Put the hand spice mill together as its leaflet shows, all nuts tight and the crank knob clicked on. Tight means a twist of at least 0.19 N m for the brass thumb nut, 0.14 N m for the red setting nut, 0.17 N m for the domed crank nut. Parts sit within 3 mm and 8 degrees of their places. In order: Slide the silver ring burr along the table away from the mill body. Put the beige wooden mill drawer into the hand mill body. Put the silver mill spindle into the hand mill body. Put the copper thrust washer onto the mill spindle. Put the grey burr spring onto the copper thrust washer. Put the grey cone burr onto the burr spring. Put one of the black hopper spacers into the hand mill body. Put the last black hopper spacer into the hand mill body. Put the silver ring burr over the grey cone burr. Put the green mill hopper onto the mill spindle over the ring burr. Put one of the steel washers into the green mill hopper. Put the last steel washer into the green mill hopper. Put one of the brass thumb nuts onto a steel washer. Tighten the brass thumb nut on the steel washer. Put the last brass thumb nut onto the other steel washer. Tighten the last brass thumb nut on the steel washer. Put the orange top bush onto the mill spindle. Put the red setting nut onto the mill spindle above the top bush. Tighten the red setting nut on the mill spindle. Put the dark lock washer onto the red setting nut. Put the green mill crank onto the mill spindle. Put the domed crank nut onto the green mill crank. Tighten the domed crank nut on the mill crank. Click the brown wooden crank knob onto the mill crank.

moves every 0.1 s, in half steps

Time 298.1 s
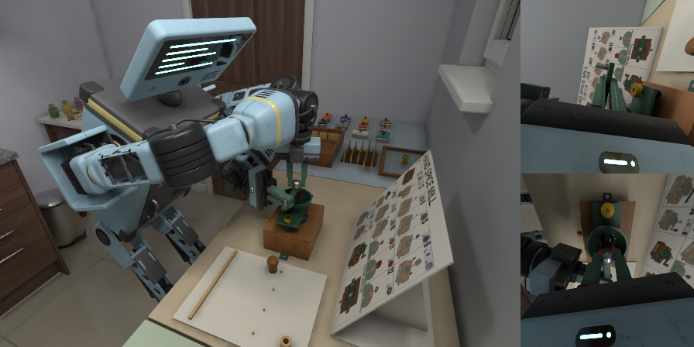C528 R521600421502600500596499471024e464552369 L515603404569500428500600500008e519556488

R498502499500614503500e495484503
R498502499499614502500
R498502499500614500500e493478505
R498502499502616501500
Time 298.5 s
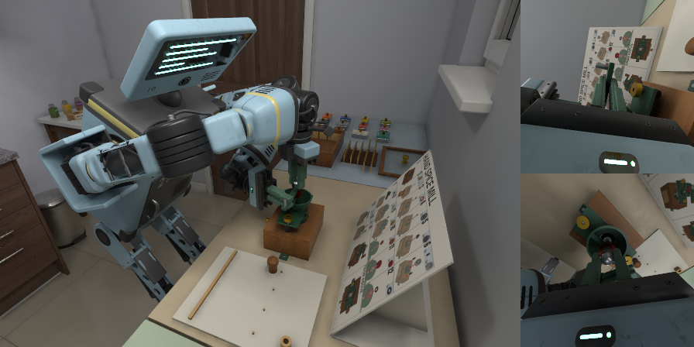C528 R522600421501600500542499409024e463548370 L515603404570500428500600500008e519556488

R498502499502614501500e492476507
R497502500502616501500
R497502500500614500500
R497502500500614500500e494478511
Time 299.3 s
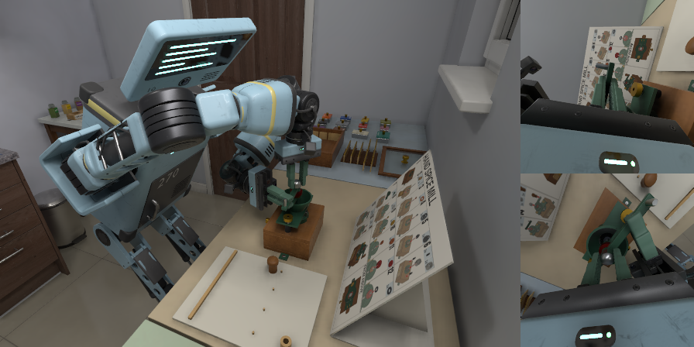C528 R521600420501600500405501469024e460539374 L515603404570500428500600500008e519556488

R499502502500614500500
R500502500500606500510e492474519
R500502500500568500509
R500502500500526500500
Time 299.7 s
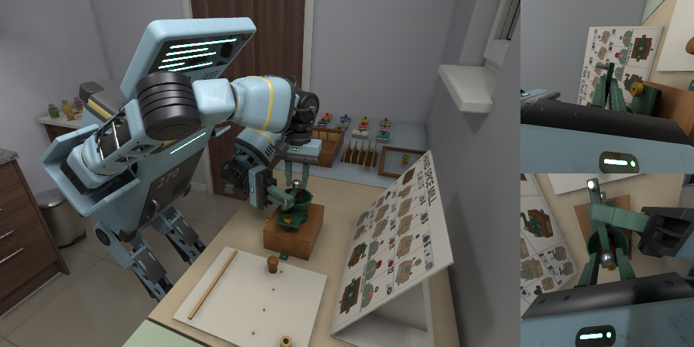C528 R521601421501600500408501538032e459534378 L516603404570500428500600500008e519556488

R500500500
hold
hold
R500498500500452500500
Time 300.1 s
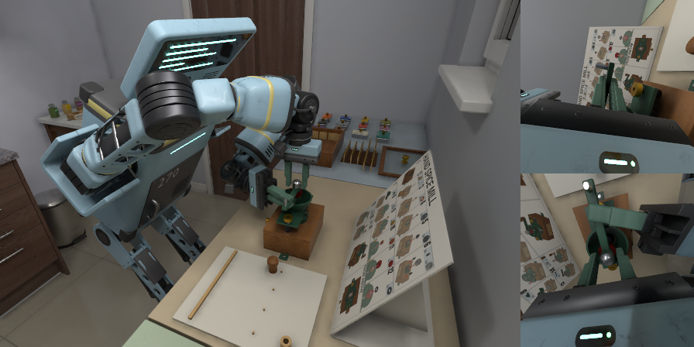C528 R521601421501600500407501537033e459534378 L516603404570500428500600500008e519556488

R500498500500406500500e508522483
R500500500500388500500
R500500500500386500500e509524486
R500502500500384500500
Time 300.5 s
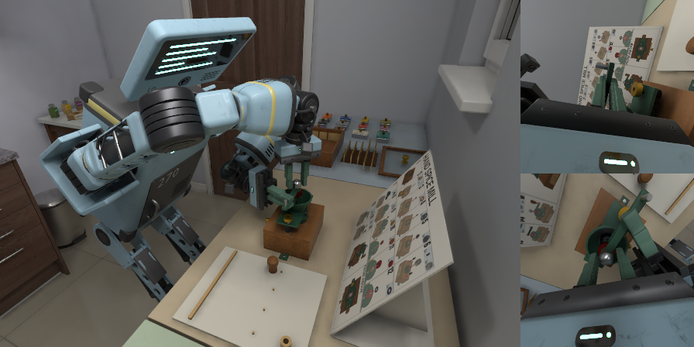C528 R521601421501600500410501456033e460539374 L516603404570500428500600500008e519556488

R500500500500384500500
R500500500499386502500e508522491
R500500500499386502500
R500500503500386500500
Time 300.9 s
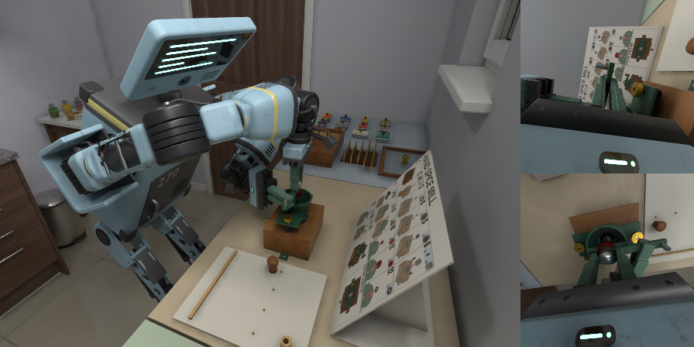C528 R521601420500600500473500404033e462544372 L516603404570500428500600500008e519556488

R500502500500386500500e506522492
R500500500500386500500
R500498500500384500500e502514494
R500500500500384500500
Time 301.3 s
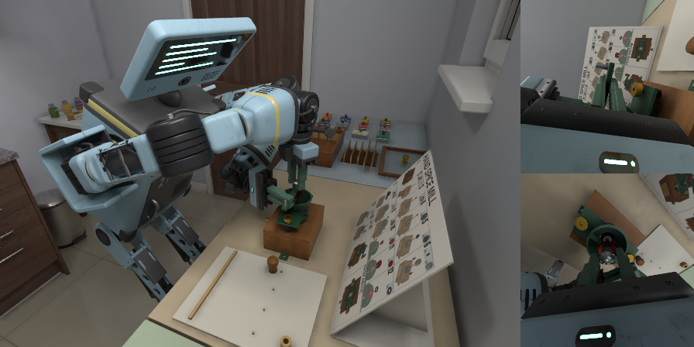C528 R521600420501600500554500416033e463549370 L516603404570500428500600500008e519556488

R500500500498386499500
R499502502500386500500e505518497
R500500500500386500500
R500500500500384500500
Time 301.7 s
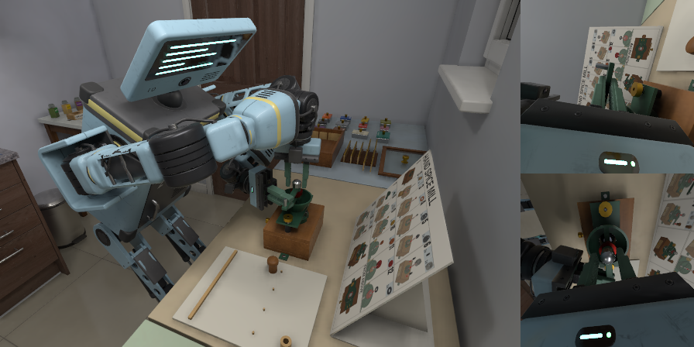C528 R521601421501600500599499484033e464553369 L516603404570500428500600500008e519556488

R500500500500386500500e503512497
R502500501498384499500
R500500500498386499500
R499502502500386500500e504516498
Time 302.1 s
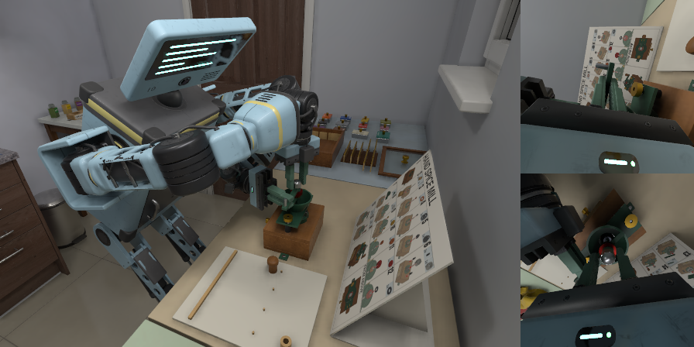C528 R521601421501600500577499564033e465556369 L516603404570500428500600500008e519556488

R500500500500386500500
R500498500500384500500
R500500500500384500500e503510500
R500500500500386500500
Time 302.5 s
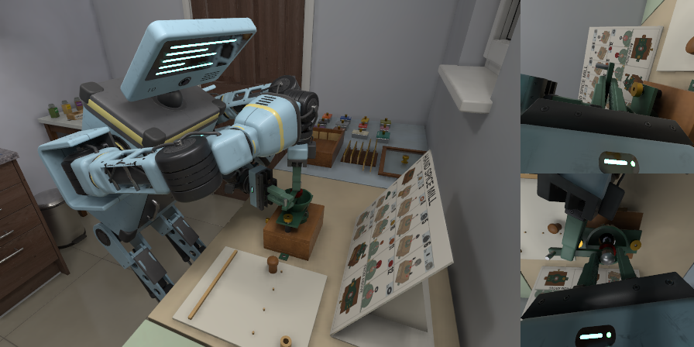C528 R521601420500600500504500600033e466559369 L516603404570500428500600500008e519556488

R500500500498394499480
R500500500498432499500
R502500501500474500500
hold
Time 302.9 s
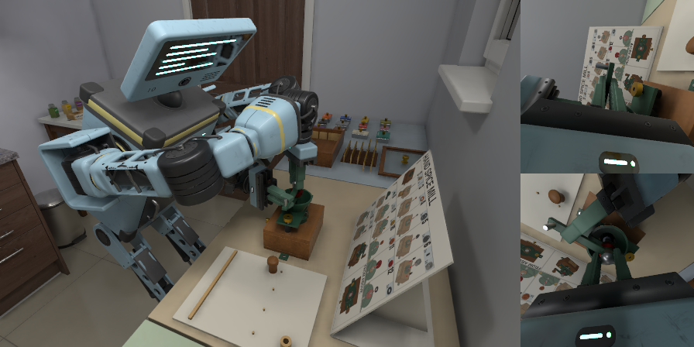C528 R521601420501600500463500593024e467561369 L516603404570500428500600500008e519556488

R500500500500508500500
R500500500500548500500e497488500
R500502500500590500500
R500502500500610500500
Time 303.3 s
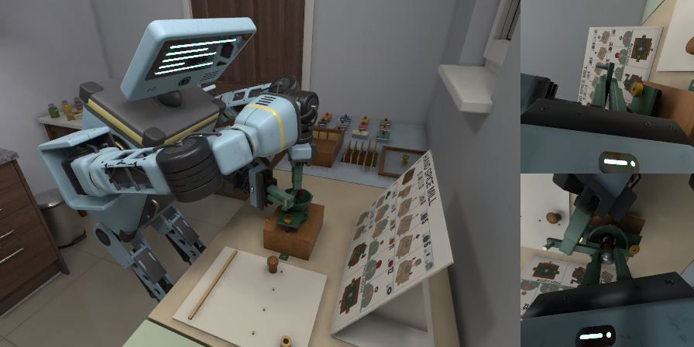C528 R521601421501600500506500600024e466560369 L516603404570500428500600500008e519556488

R500502500500614500500e494488498
R500502500500616500500
R500502500500616500500e494482501
R500502500500614500500
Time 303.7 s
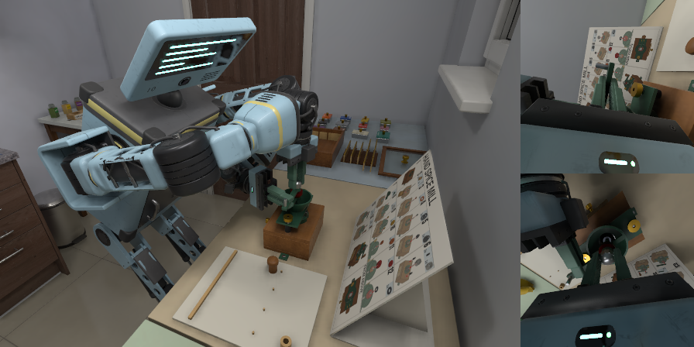C528 R521601421501600499579500561024e466557369 L516603404569500428500600500008e519556488

R500502500502614501500
R500502500502614501500e493484499
R498502499500616500500
R498502499500616500500
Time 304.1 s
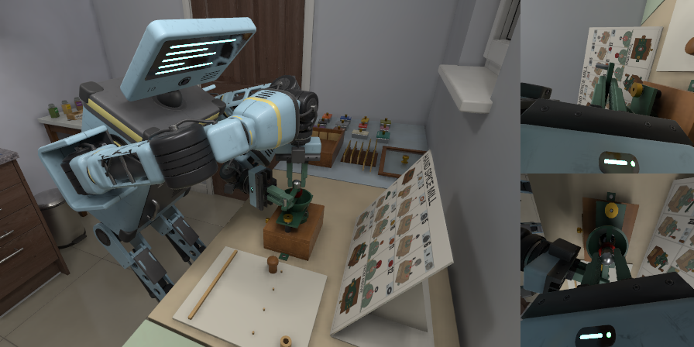C528 R521601421501600500598499481024e465553369 L515603404570500428500600500008e519556488

R498502499500614500500e496486502
R500502497502614501500
R498502499502614501500e495482503
R498502499502614501500
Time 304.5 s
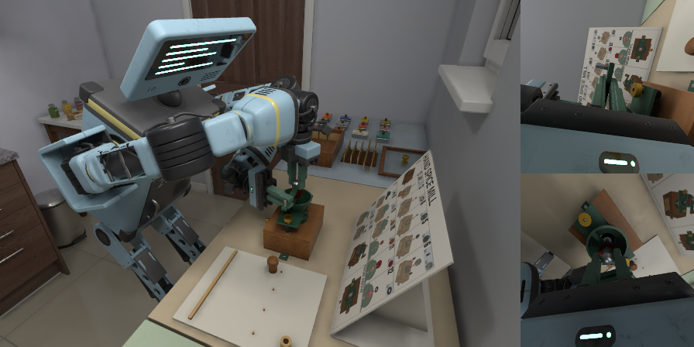C528 R521601421501600500552499415024e464550370 L515603404570500428500600500008e519556488

R498502499500616503500e492476507
R498502499500616503500
R497502500500614500500
R497502500500616500500e494478508
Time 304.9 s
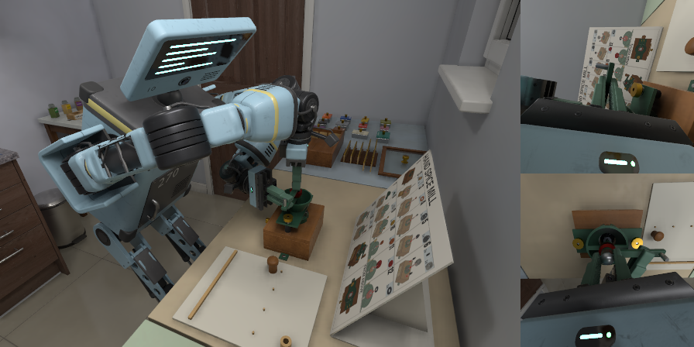C528 R521601420501600500470500405024e462546371 L515603404570500428500600500008e519556488

R497502500502614501500
R499502502502614501500e493476512
R499502502502612501500
R499502502500614500500e493474515
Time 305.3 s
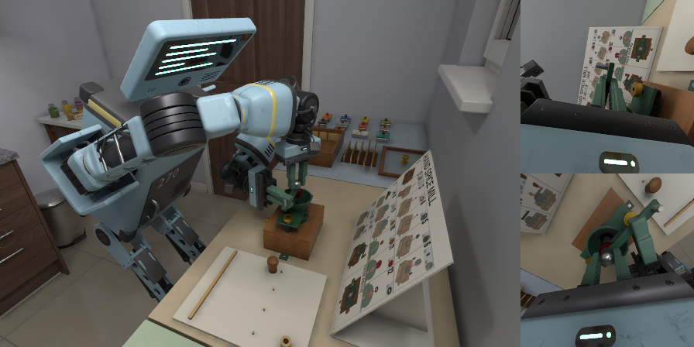C528 R521601420501600500409501459024e461541373 L515603404570500428500600500008e519556488

R500502500500616500500
R500502500500614500500e492474517
R500502500500606500510
R500502500500568500509
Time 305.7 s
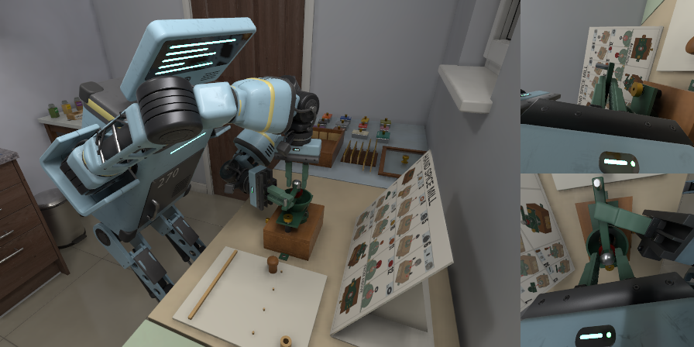C528 R521601421500600500407500536034e459536377 L516603404570500428500600500008e519556488

R500502500500526500500
hold
hold
hold
R500498500500452500500e501504496
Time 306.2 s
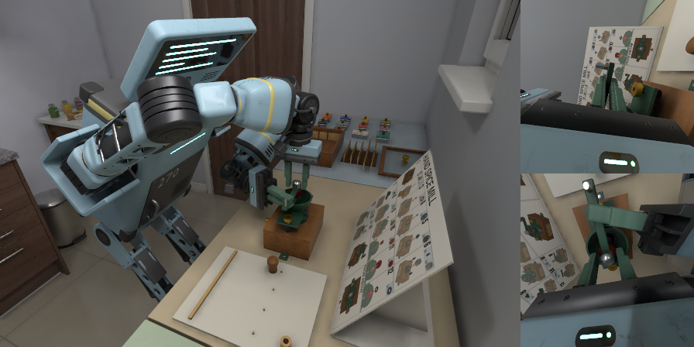C528 R521601421501600500407501537033e459535377 L516603404570500428500600500008e519556488

R500496500500406500500
R500498500500388500500
R500500500500386500500e507524485
R500500500500384500500
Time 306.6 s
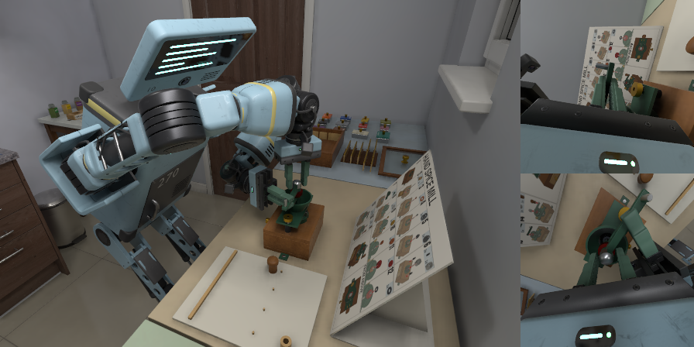C528 R521601421501600500410501457033e461540374 L516603404570500428500600500008e519556488

R500500500500386500500
R500500500500384500500e508522491
R500500500498386499500
R500500503498384499500
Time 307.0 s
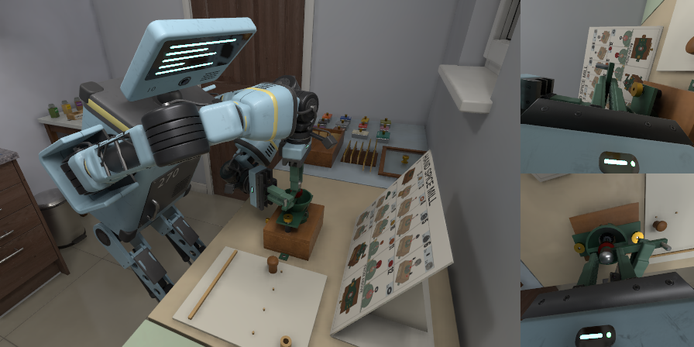C528 R521601420501600500472500404033e462544371 L516603404570500428500600500008e519556488

R500502500499384502500e508524493
R500500500499384502500
R500500500500386500500e505514497
R500500500500386500500
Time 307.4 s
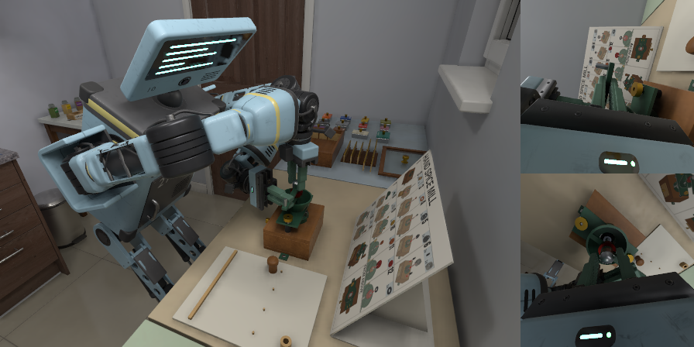C528 R521601420501600500555500416033e463549370 L516603404570500428500600500008e519556488

R500500500500386500500
R500500500500386500500e505518497
R500500500500384500500
R500500500498386499500
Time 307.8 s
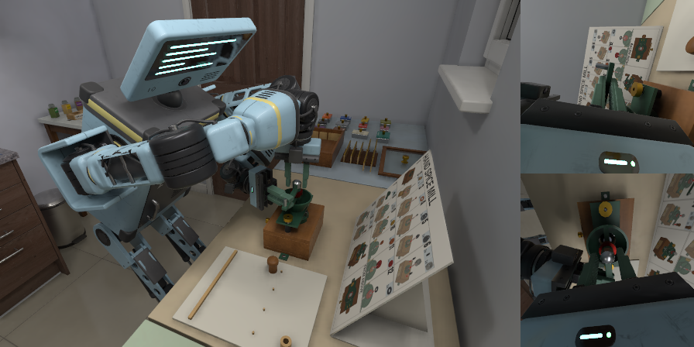C528 R521601420500600500599500485033e465553369 L516603404570500428500600500008e519556488

R500500500498386499500e506514499
R502500501500386500500
R499500502500386500500e504508501
R499500502500384500500
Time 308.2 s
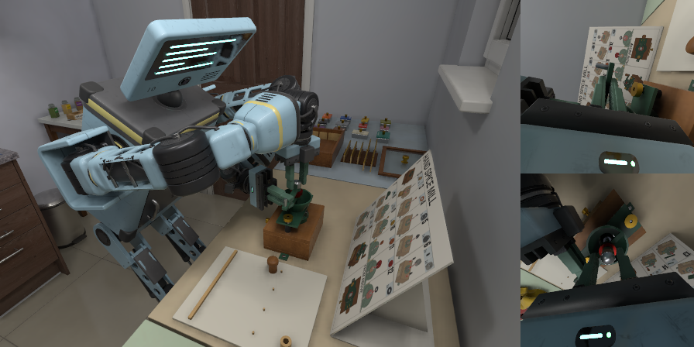C528 R521601421501600500577499564033e465556369 L516603404570500428500600500008e519556488

R500500500500386500500
R500502500500386500500e506512502
R500500500498386499500
R500500500498386499500
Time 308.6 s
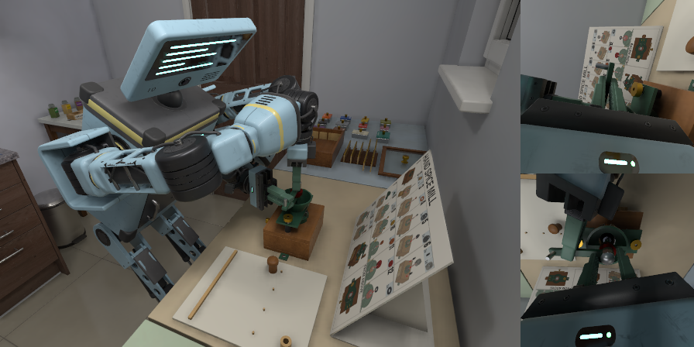C528 R521601421501600500504500600033e466559369 L516603404570500428500600500008e519556488

R500500500500392500479e503510500
R500500500500430500500
hold
R500500500500496500500
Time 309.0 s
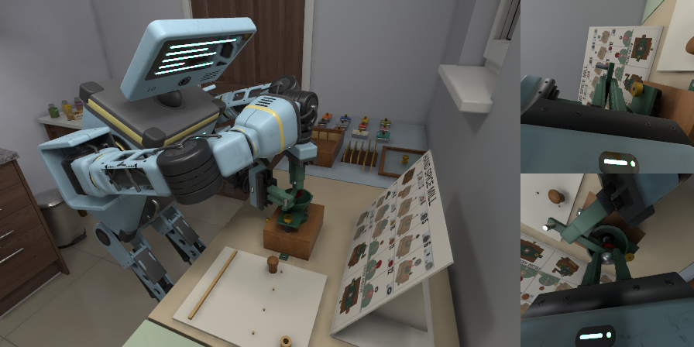C528 R521601421501600500463501593023e467561369 L516603404570500428500600500008e519556488

R500500500500508500500
R500500500500548500500
R500502500500590500500
R500502500500610500500e497490500
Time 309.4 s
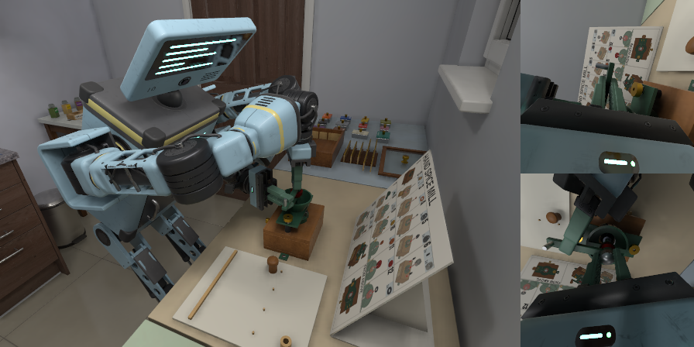C528 R521601421501600500506500600023e466560369 L516603404570500428500600500008e519556488

R500502500500614500500
R500502500500616500500e496482502
R500502500502614501500
R501502498502616501500
